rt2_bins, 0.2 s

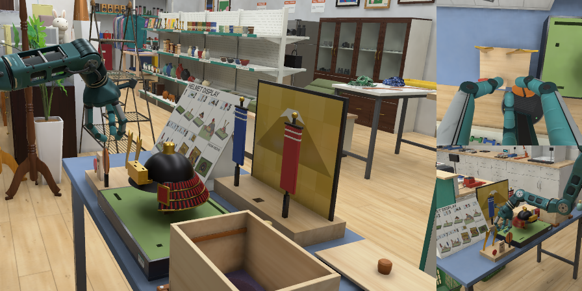R 473 243 925, 22 12 -97, -26 -95 -18, 26, tips 0 -21 153, 19 11 153, -19 11 153. Base. Camera 382 -912 1208, 32 91 -26, 95 -31 5

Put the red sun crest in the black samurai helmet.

0 115 162 108 117 150 121 210 128 128 128 128 128 128 128 128 128 128 128 128
